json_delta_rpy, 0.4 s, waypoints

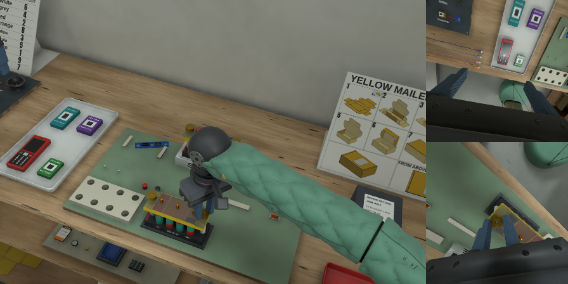R 678 -129 915, 0 0 -100, -79 61 0, 23. L 748 477 1112, 0 0 -100, 0 -100 0, 110. Camera 122 -286 1689, 70 19 -69, 33 -94 7

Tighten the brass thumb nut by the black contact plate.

{"right": {"position": {"x": -1.5, "y": 0.0, "z": -0.1}, "rotation": {"roll": -0.3, "pitch": 0.1, "yaw": 6.0}, "grip": 0.35}, "left": {"position": {"x": 0.0, "y": 0.2, "z": -0.2}}}
